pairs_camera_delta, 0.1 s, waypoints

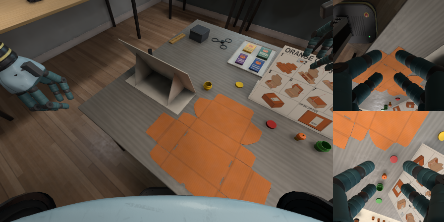R 419 -143 384, 0 54 84, 16 -83 54, 36, tips 19 -26 131, 19 27 131, -19 26 131, -19 -26 131. L -300 -28 399, 26 53 81, 0 -84 55, 17, tips 18 16 131, 19 -16 131, -19 -16 131, -19 16 131. Base. Head 0 57. Camera 658, 0 -54 -84

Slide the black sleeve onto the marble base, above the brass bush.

R: position x=-1 y=-1 z=+0 grip=+1 thumb thumb_x=+0 thumb_y=+0 thumb_z=+0 index index_x=+0 index_y=+1 index_z=+0 middle middle_x=+0 middle_y=+0 middle_z=+0 ring ring_x=+0 ring_y=+0 ring_z=+0 | L: position x=+0 y=+0 z=+0 rotation rx=+0.3 ry=-0.2 rz=-0.2 grip=+1 thumb thumb_x=+0 thumb_y=+1 thumb_z=+0 index index_x=+0 index_y=+0 index_z=+0 | base forward=-1 left=-33 turn_left=+1.6 | head pan=-0.1 tilt=+0.0
